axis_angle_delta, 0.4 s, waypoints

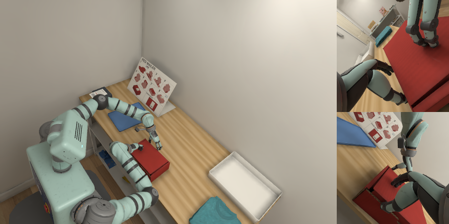R 439 66 890, 15 1 -99, 99 5 15, 53, tips 13 10 105, 18 74 105, 4 78 105. L 581 58 857, 0 0 -100, -11 99 0, 65, tips 13 0 105, 18 -78 106, 3 -78 106. Base. Camera 14 -565 2012, 51 49 -70, 76 -64 11

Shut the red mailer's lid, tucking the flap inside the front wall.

right position: -0.2 -0.1 -1.1; rotation: -0.07 0.99 -0.08 2.5; gripper: 3.4; thumb: 0.0 0.5 0.0; index: 0.0 -0.8 0.0; middle: 0.0 -0.5 0.0
left position: 0.5 1.4 4.1; gripper: 6.6; thumb: 0.0 0.0 0.0; index: 0.0 0.0 0.0; middle: 0.0 0.0 0.0
base: 0.0 0.0 0.0
